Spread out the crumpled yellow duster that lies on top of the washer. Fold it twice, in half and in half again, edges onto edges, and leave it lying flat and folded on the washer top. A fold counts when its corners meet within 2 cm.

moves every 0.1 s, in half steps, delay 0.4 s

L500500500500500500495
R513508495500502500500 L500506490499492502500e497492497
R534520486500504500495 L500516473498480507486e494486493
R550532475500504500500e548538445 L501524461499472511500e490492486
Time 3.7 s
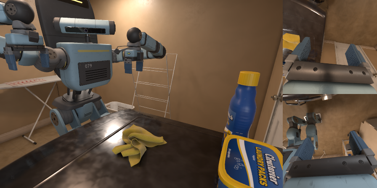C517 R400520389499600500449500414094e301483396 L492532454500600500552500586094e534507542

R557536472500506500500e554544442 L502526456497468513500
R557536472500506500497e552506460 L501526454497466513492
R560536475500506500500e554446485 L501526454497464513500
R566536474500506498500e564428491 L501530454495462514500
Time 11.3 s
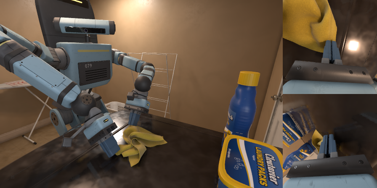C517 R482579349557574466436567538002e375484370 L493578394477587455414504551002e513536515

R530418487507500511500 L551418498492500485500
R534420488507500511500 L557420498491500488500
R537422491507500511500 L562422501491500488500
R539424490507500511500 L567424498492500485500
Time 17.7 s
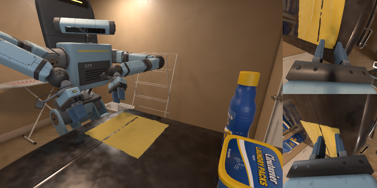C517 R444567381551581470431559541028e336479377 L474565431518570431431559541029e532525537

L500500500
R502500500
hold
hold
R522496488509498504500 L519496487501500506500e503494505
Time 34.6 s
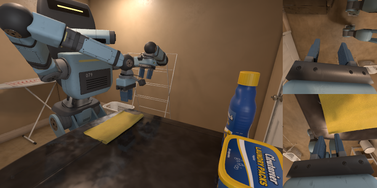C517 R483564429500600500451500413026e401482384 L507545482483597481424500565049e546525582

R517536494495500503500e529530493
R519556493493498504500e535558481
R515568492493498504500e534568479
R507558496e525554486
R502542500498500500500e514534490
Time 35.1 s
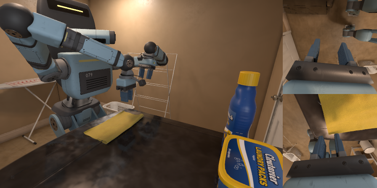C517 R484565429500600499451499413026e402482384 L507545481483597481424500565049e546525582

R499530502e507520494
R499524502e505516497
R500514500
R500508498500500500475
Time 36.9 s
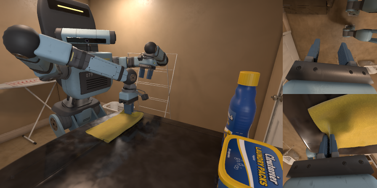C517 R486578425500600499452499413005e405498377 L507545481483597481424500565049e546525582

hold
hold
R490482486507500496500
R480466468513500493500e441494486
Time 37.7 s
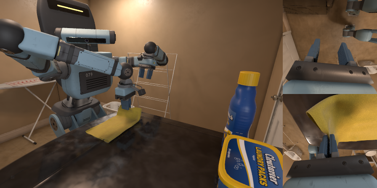C517 R483571421504600506452507413005e396495375 L507545481483597481424500565049e546525582

R459488434527502485500e412538485
R461502435529502485500
R464520437529500483500
R465532441527500483500
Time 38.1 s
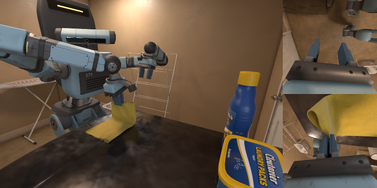C517 R476561409513596523453527416004e375494372 L507545481483597481424500565049e546525582

R472536453522502488500 L500500500
R482530467515502492500e475520500
R492518483507500496500e492498502
Re498498500
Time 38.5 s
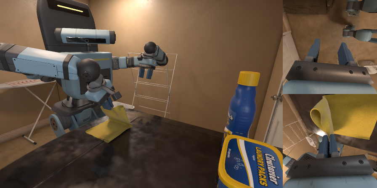C517 R467561394525587543457550425004e357505368 L507545481483597481424500565049e546525582

hold
R498500500
hold
R493508489
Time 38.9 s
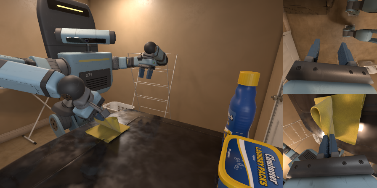C517 R463567387531579553460562432004e350511368 L507545481483597481424500565049e546525582

R487522474500502500500
R485532471
R486534477
R492536485
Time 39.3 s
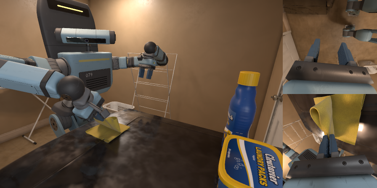C517 R462568387531579553460562432004e350512368 L507545481483597481424500565049e546525582

R496534493
R497522497e502498500
hold
hold
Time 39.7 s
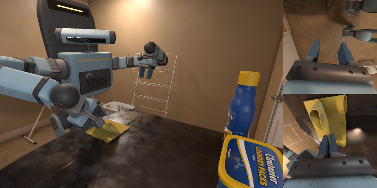C517 R459573381531579553460562432004e348514367 L507545481483597481424500565049e546525582

hold
R502494500500500500512
R500490498500500500520
R497486495
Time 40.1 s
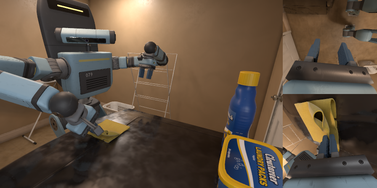C517 R459578380531579553460561432004e348515367 L507545481483597481424500565049e546525582

R494482491500500500505
R492470485
R489460482
R490458484
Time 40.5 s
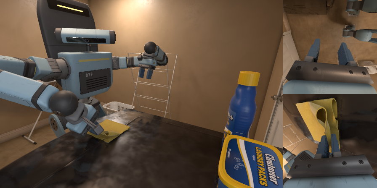C517 R459577380531579553459561432022e348514367 L507545481483597481424500565049e546525582

R491464490
R498480500493500504500
R503498512485500508496
R505506521479500514500
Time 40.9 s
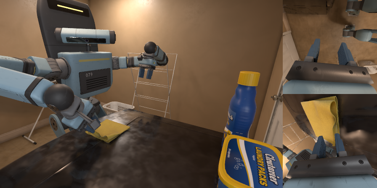C517 R457571377531579553459561432027e346514368 L507545481483597481424500565049e546525582

R506508525473500517497
R507508527471500517500
R505508528471500517497
R505506528471500517500
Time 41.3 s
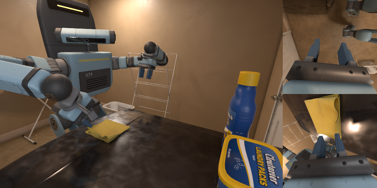C517 R456566377529583548458556429023e345511369 L507545481483597481424500565049e546525582

R506506525471500517497
R504506526471500517500
R504506526473500517500e547458513
R505504521479500514500
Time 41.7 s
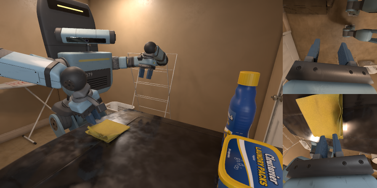C517 R457568383517594529452534419017e352503370 L507545481483597481424500565049e546525582

R503504514483500508500
R501502506491500504500
R499500502499500502497
R498500500500500500497
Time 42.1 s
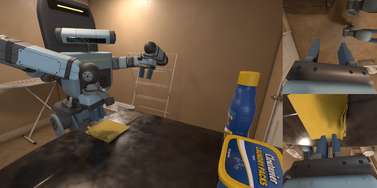C517 R458569388504600508449509415014e362492372 L507545481483597481424500565049e546525582

R500500500500500500497
hold
hold
hold
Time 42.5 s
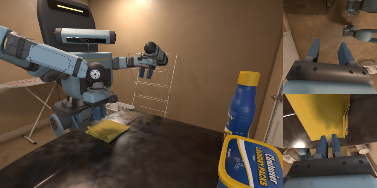C517 R459570390500600500449500414014e366489374 L507545481483597481424500565049e546525582

R496526493495500503500
R495548487491500506500
R498550492
R501538498498500500517
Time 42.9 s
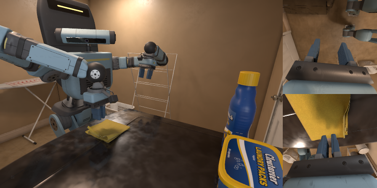C517 R459570390500600500449500414011e366489374 L507545481483597481424500565049e546525582

R498524499
R495510495500500500530
R493504489
R493502487500500500509
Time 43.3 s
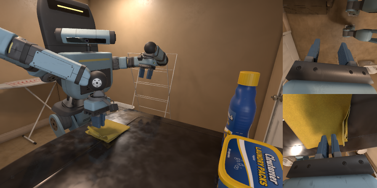C517 R458579389497600496449495414011e370489374 L507545481483597481424500565049e546525582

R493502487501500498500
R493502489503500497500
R496504491503500497500
R496504493505500497500
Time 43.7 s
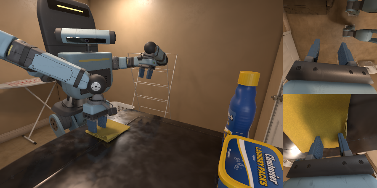C517 R457581387497600496449495414049e370490373 L507545481483597481424500565049e546525582

hold
hold
hold
hold
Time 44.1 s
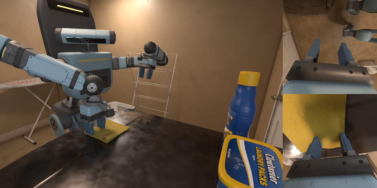C517 R456581385499600499449499414050e367492372 L507545481483597481424500565049e546525582

R501478498
R508454492500500500490
R535454473500500500481
R557470455500500500468e544494502
R564498449e553506497
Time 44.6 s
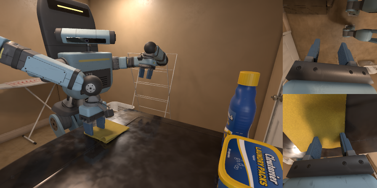C517 R456581385500600500449500414050e366493372 L507545481483597481424500565049e546525582

R553524454
R531536474
R512536491
R503526497
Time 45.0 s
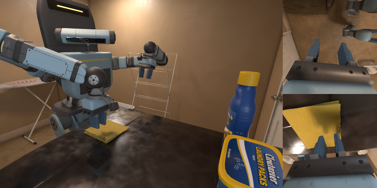C517 R463572380500600500449500414018e369491373 L507545482483597481424500565049e546525582

R505518497
R518510489
R531502482
R545502473
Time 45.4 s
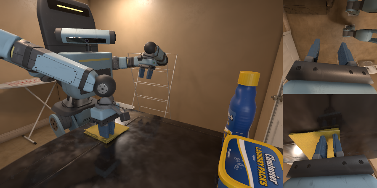C517 R471579373500600500449500414018e378493372 L507545481483597481424500565049e546525582

R557502465
R563502462
R563502462
R555500466
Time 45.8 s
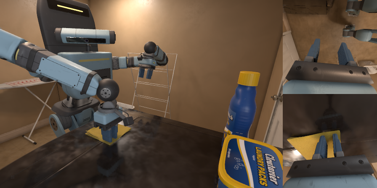C517 R474581371500600500449500414018e383494372 L507545481483597481424500565049e546525582

R543502473
R523502486
hold
hold
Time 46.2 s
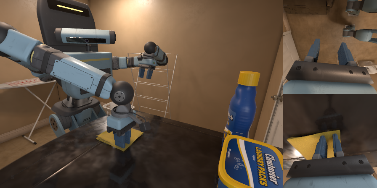C517 R488581363500600500449500414018e396497374 L507545481483597481424500565049e546525582

hold
R500478500
R496454501500500500524
R480434509e465474498
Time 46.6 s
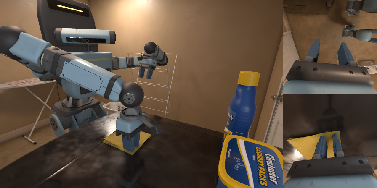C517 R494581359500600500449500414018e401499375 L507545481483597481424500565049e546525582

R461428518500500500540
R442436523500500500526
R429450528500500500520
R421466532
